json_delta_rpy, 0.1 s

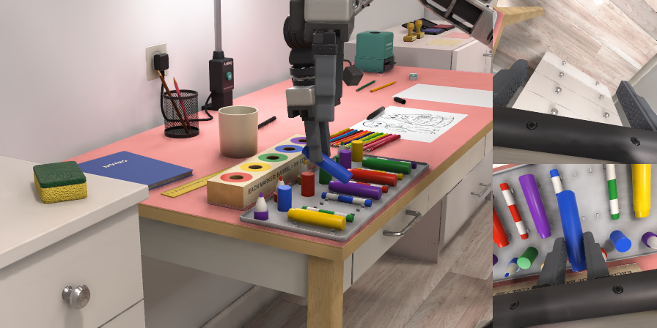R 422 -61 842, -13 4 -99, 33 94 0, 22. L 376 322 1022, 0 0 -100, 0 100 0, 110. Base. Camera 306 1178 1212, 18 -94 -30, -98 -19 -1

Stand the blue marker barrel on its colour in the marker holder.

{"right": {"position": {"x": 3.3, "y": -12.4, "z": 4.4}, "rotation": {"roll": -1.4, "pitch": -4.1, "yaw": 0.0}, "grip": 0.15}}
